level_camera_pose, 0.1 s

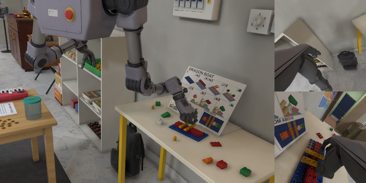R 297 601 1183, 5 100 0, 56 -3 -83, 9, tips 15 29 108, 22 63 110, 5 43 70, -11 40 62, -27 38 56. L -309 428 1640, 0 100 0, -52 0 -85, 96, tips 15 12 123, 26 -105 124, 5 -106 125, -16 -106 122, -40 -102 103. Base. Camera 647, 2 34 94, 100 -5 0
R574650546505600500556497417009t500500500i500500500m500500500r500500500l500500500 L423607660500600500448500415096t500500500i500500500m500500500r500500500l500500500 B500500500

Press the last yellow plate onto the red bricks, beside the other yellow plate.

R576652544503600496556495417010m500500503r500500504l500499502
